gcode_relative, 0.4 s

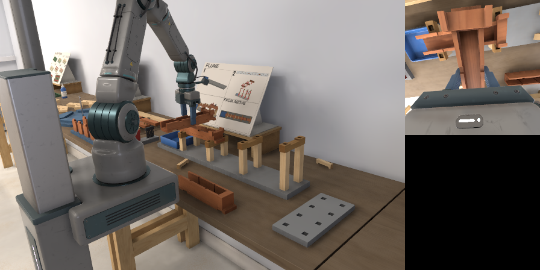R 464 185 184, 0 1 -100, -7 -100 -1, 50. Base. Camera -329 -837 548, 61 73 -32, 75 -66 -5

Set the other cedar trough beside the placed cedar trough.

G91 G1 X24.5 Y-56.9 Z1.7 A0.2 B0.1 C-28.8 S37.8
